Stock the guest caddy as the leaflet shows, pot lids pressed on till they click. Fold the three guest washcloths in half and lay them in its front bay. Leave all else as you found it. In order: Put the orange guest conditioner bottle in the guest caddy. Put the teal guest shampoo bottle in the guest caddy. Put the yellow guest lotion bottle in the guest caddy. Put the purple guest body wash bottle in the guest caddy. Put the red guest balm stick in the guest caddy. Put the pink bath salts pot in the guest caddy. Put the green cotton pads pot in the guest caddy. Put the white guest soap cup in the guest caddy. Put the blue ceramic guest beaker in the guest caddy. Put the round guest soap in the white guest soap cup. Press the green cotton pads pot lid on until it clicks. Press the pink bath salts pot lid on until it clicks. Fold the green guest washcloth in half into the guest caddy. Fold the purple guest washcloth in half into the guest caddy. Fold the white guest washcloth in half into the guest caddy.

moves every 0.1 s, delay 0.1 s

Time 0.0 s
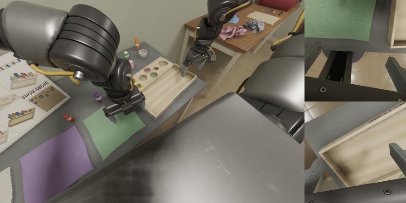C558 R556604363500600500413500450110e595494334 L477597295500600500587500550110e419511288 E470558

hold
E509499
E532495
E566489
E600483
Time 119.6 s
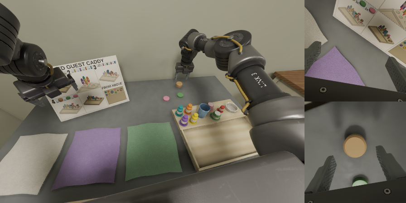C548 R555621412500599516600499502068e570540342 L408576323465587534569500572110e388486271 E489549

R500508501
R500515501
R500520502499500501500
R499523501
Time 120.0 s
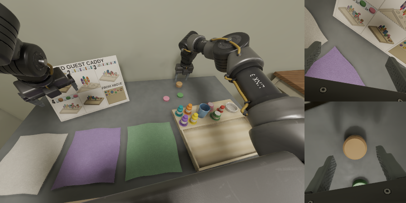C548 R555625412500599516600499502068e568544342 L408576323465587534569500572110e388486271 E489549

R499522502499499500497
R499518501
R499512501
R500506501
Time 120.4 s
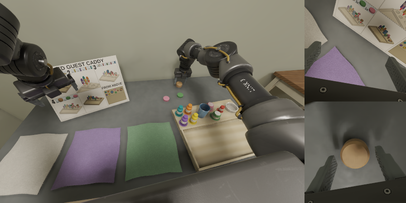C549 R555633413500599514600500503065e565550343 L408576323465587534569500572110e388486271 E489549

hold
hold
R500500499500500500495
hold
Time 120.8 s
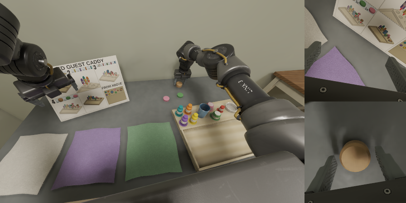C548 R555634413500599514600500503065e565551343 L408576323465587534569500572110e388486271 E489549

R500500500500500500495
R500499500500500500495
R500500500500500500495
R500500500500500500495
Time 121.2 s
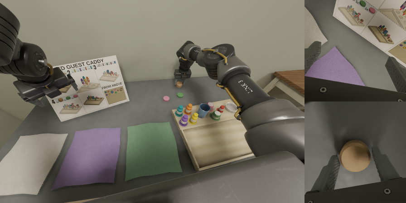C548 R555634413500599514600500503053e565551343 L408576323465587534569500572110e388486271 E489549

R500500500500500500495
R500500500500500500495
R500500500500500500495
hold
R500500499500500500495
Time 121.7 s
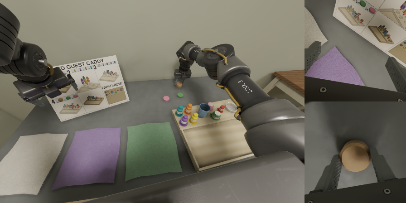C548 R555634413500599514600500503048e565551343 L408576323465587534569500572110e388486271 E489549

hold
hold
hold
R500494500
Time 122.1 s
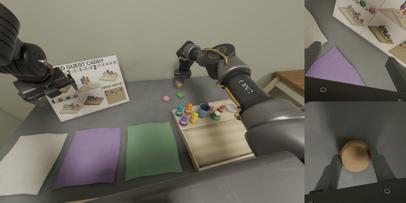C548 R555634413500599514600500503048e565551343 L408576323465587534569500572110e388486271 E489549

R501487499
R501477499
R502470498
R504465495
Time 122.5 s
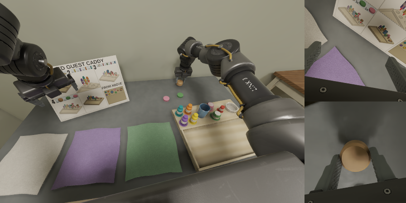C549 R555627413500599514600500503048e567545342 L408576323465587534569500572110e388486271 E489549

R508464492500501501500
R516473485500503501500e534472493
R525484478499506500500
R531494472499507500500
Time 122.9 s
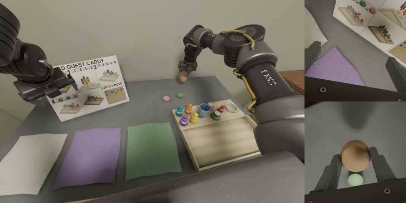C548 R561616407500599514600500498048e580534339 L408576323465587534569500572110e388486271 E489549

R534498470500508500500
R535500469500508500500
R535500469499508500500
R535500468499508501500
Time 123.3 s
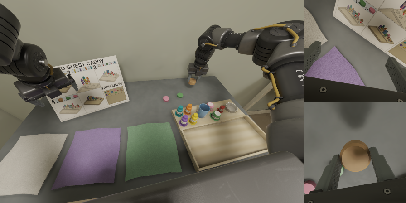C548 R573615396502599514599500489048e597532334 L408576323465587534569500572110e388486271 E489549

R535500468500508501500
R535500468500508500500
R535500469499508500500e536499475
R534500469499508500500e534500474
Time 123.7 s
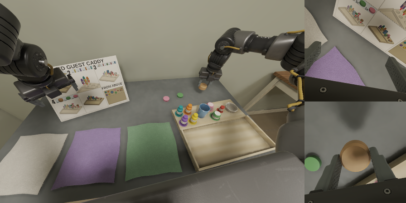C548 R588615383503599514597501477048e615532325 L408576323465587534569500572110e388486271 E489549

R534500468499508500500e534502472
R534500468500507500500
R536500468500508500500
R535500469500508500500
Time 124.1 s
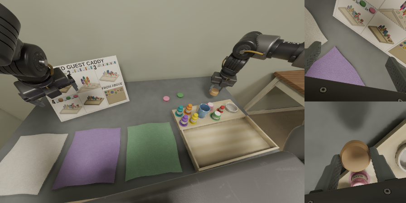C548 R604615369504599514594501465048e633534310 L408576323465587534569500572110e388486271 E489549

R535500468499508500500
R535500469499508500500
R533501470499508500500
R527507475500506499500
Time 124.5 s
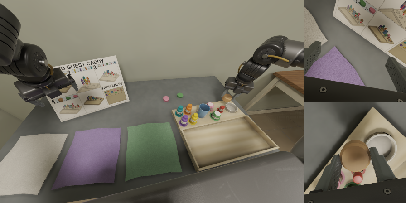C548 R618616356505599513589501455048e644539296 L408576323465587534569500572110e388486271 E489549

R520513481500503499500
R512514489
R507512494
R503507497
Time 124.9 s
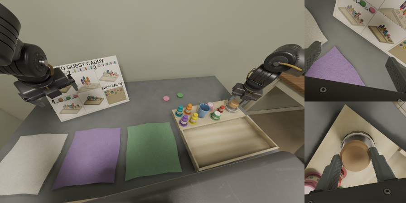C548 R624620350506599512588500452048e647543290 L408576323465587534569500572110e388486271 E489549

hold
hold
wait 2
R500501500
R500503500
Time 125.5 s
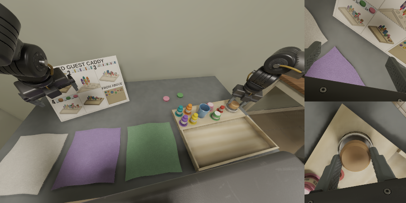C548 R624622350506599512588500452048e648544290 L408576323465587534569500572110e388486271 E489549

R500505500
R499505500
R499505500
R500505500
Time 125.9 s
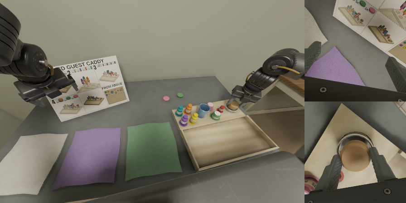C548 R624624350506599512588500452048e648544290 L408576323465587534569500572110e388486271 E489549

R500506499
R500505499
R500505500
R500505500
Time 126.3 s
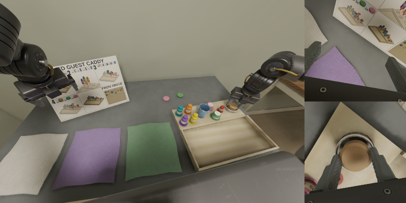C548 R624626350507599512588500452048e648545290 L408576323465587534569500572110e388486271 E489549

R499505500
R499505500
R500504500
R500499500
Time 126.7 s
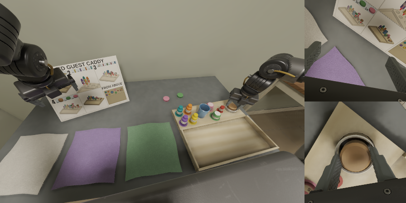C548 R624628350507599512588500452048e648546291 L408576323465587534569500572110e388486271 E489549

hold
hold
hold
hold
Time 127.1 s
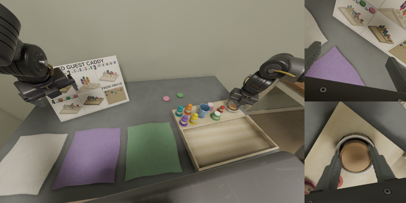C549 R624627350506599512588500452048e648546290 L408576323465587534569500572110e388486271 E489549

hold
R500500500500500500512
hold
hold
hold
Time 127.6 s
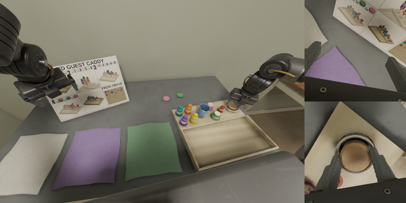C548 R624627350506599512588500452059e648546290 L408576323465587534569500572110e388486271 E489549

hold
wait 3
R500495500
R499488500
R496480502
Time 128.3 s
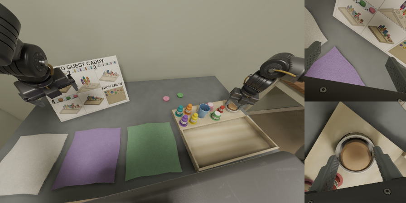C549 R624625350506599513588500452060e648545290 L408576323465587534569500572110e388486271 E489549

R492476504
R483474509500499500500
R474477514499497500500e485478521
R467486520498492500500e479473528
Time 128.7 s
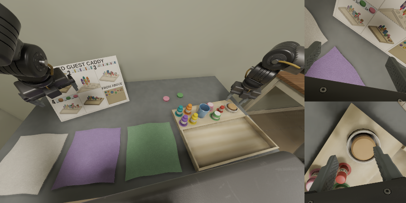C548 R618615353506599512589500454060e644540295 L408576323465587534569500572110e388486271 E489549

R465494524498488500500e475476531
R463500526497485501500e472482533
R464502526497485501500
R464501526498485501500
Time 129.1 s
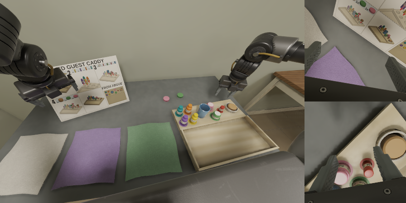C548 R603614364503600509596499472060e633531308 L408576323465587534569500572110e388486271 E489549

R463501526498486501500
R463501525498486501500
R463502525498486501500
R462503523498486500500
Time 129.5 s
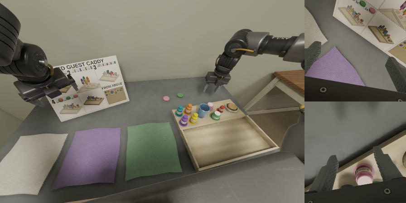C548 R588615374501600506600500492060e620529321 L408576323465587534569500572110e388486271 E489549

R461504520498487500500
R460507515498489500500
R459510511498491500500
R459512509499492500500
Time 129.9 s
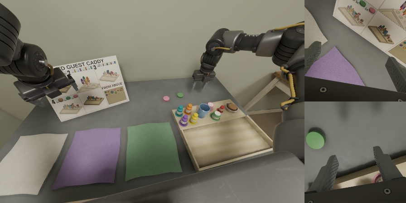C548 R572618381500600503600500508060e604530330 L408576323465587534569500572110e388486271 E489549

R459512509499492500500
R463510507498493500500e466504514
R469509506498494500500e469502511
R477506505499495500500
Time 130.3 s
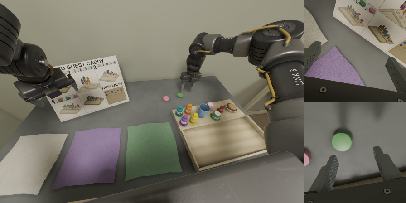C549 R556623384500600500598500518060e590532336 L408576323465587534569500572110e388486271 E489549

R485505503
R492502501
hold
hold
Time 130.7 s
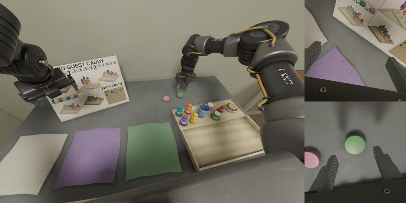C548 R552624385500600500598500521060e586533338 L408576323465587534569500572110e388486271 E489549

hold
R500504500500499500500
R500509500
R500517499
R500522499
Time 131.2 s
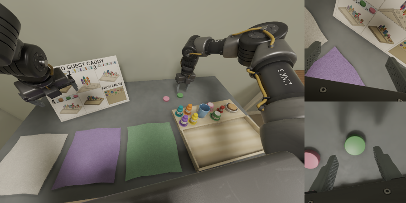C548 R552626385500600500598500521060e586535338 L408576323465587534569500572110e388486271 E489549

R500525499
R500524500
R499519499500499500500
R500513500
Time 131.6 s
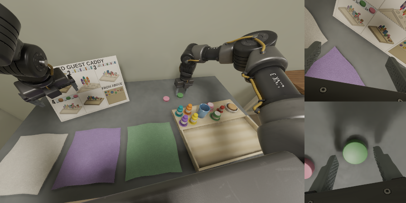C549 R552636385500600500598500522060e585542339 L408576323465587534569500572110e388486271 E489549

R500506500
hold
hold
hold
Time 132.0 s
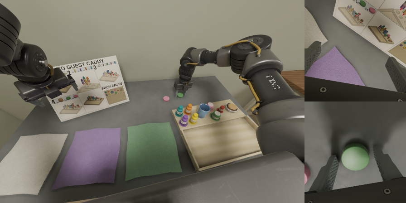C548 R552639385500600500597500522060e585543340 L408576323465587534569500572110e388486271 E489549

R500500500500500500460
R500500500500500500460
R500500500500500500460
R500500500500500500460
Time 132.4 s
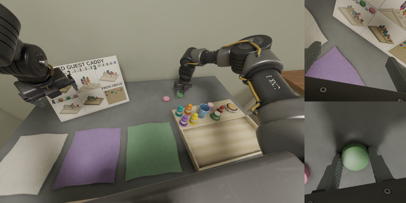C548 R552639385500600500597500522043e585543340 L408576323465587534569500572110e388486271 E489549

R500500500500500500490
R500500500500500500490
R500500499500500500490
hold
hold
R500500500
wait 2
R500494500
R501488499
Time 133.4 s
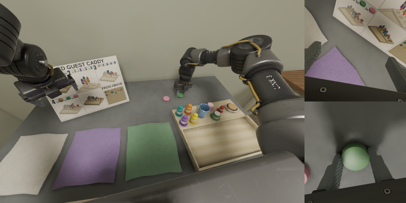C548 R552639385500600500597500522043e585542340 L408576323465587534569500572110e388486271 E489549

R502478498
R503471496
R504464495
R506461493
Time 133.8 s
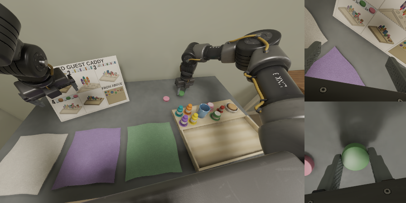C549 R553631384500600500597500522043e587538338 L408576323465587534569500572110e388486271 E489549

R511466487500499500500
R518474479500497500500
R525483472499496500500
R528488468499495500500e537488480
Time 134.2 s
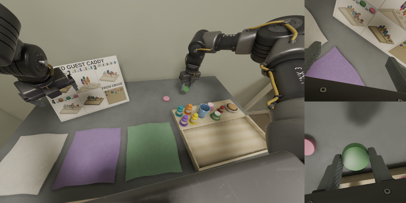C549 R557617379500600501597500524043e596529334 L408576323465587534569500572110e388486271 E489549

R529490467499495500500e538490478
R530490466500495500500e538493476
R529491466500495500500e537496475
R529493466499495500500
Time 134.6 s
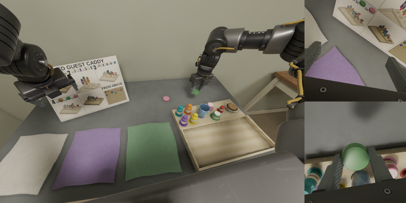C548 R570612364500600501595500532043e615524322 L408576323465587534569500572110e388486271 E489549

R528496465499495500500
R529499464499495500500
R528501464499495500500
R528501464499495500500
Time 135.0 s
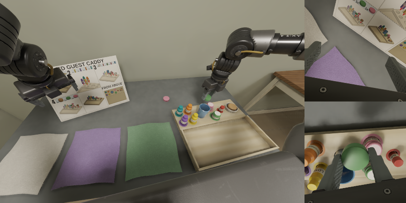C548 R582610349500600501592500538043e630527310 L408576323465587534569500572110e388486271 E489549

R526503465500495500500
R523506469500496500500
R516514479e515511483
R508521490499499499500
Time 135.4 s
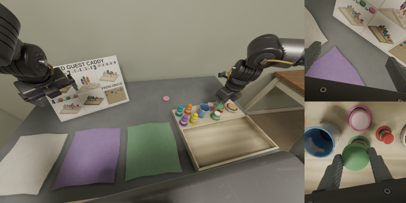C548 R592612336499600501590500544043e640532300 L408576323465587534569500572110e388486271 E489549

R502521497
R500516500
R500508500
hold
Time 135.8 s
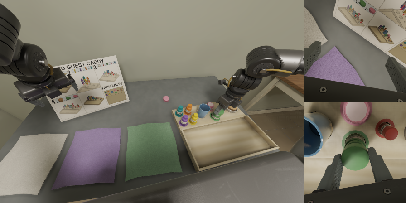C549 R593620334500600500590500544043e640535300 L408576323465587534569500572110e388486271 E489549

hold
hold
hold
R499501500
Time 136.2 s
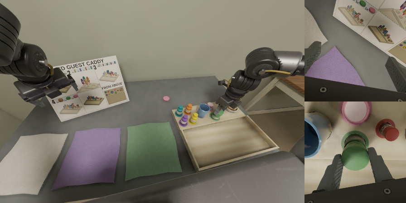C548 R593620334500600500590500544043e640535300 L408576323465587534569500572110e388486271 E489549

R500502500
R500503500
R500503500
R500503500
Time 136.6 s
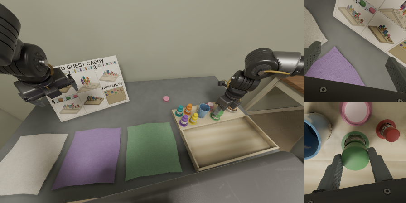C548 R593621334500600500590500544043e640535301 L408576323465587534569500572110e388486271 E489549

R500503500
R500503500
R499503500
R499503500
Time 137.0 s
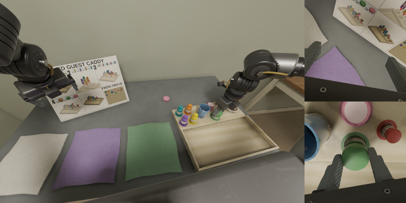C548 R593622334500600500590500544043e640536301 L408576323465587534569500572110e388486271 E489549

R500503500
R500503500
R500503500
R500503500
